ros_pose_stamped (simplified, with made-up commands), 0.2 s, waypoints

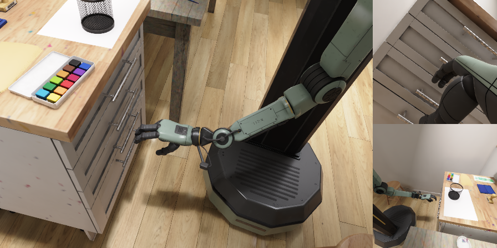R 318 -481 535, 12 -65 -75, 14 -74 66, 79, tips 20 7 149, 31 105 150, 8 105 150, -13 48 79. Camera 818 -251 1354, -61 -13 -78, -33 94 10
pose: {position: {x: 0.3181, y: -0.4810, z: 0.5349}, orientation: {x: 0.933, y: 0.085, z: 0.031, w: 0.349}}
gripper: {position: 0.0793}
thumb: {thumb_x: 0.0199, thumb_y: 0.0066, thumb_z: 0.1487}
index: {index_x: 0.0311, index_y: 0.1049, index_z: 0.1498}
middle: {middle_x: 0.0082, middle_y: 0.1051, middle_z: 0.1503}
ring: {ring_x: -0.0132, ring_y: 0.0481, ring_z: 0.0794}

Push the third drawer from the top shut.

finished: true
